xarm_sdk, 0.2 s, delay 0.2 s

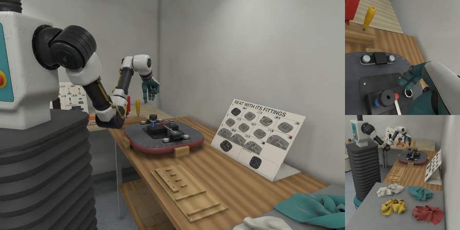R 552 -233 247, 1 0 -100, 100 -8 1, 60, tips 15 9 124, 24 85 125, 6 84 125, -10 40 66, -22 39 60. Base. Camera -567 -588 473, 95 19 -26, 20 -98 2
arm.set_servo_cartesian([551.6, -232.9, 247.2, 179.4, 0.0, 85.3])
arm.set_gripper_position(535)
arm.move_thumb(15.1, 9.2, 124.1)
arm.move_index(23.6, 84.8, 125.4)
arm.move_middle(6.1, 84.5, 124.9)
arm.move_ring(-10.0, 40.5, 65.7)
arm.move_little(-21.7, 39.0, 60.0)
base.move(0.0, 0.0, 0.0)

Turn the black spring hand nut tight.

arm.set_servo_cartesian([529.4, -223.3, 275.4, 179.8, -0.1, 85.3])
arm.set_gripper_position(538)
arm.move_thumb(14.8, 9.2, 124.2)
arm.move_index(23.8, 85.1, 125.0)
arm.move_middle(6.0, 85.3, 124.9)
arm.move_ring(-10.1, 40.9, 65.0)
arm.move_little(-21.5, 39.0, 60.0)
base.move(0.1, 0.0, 0.0)
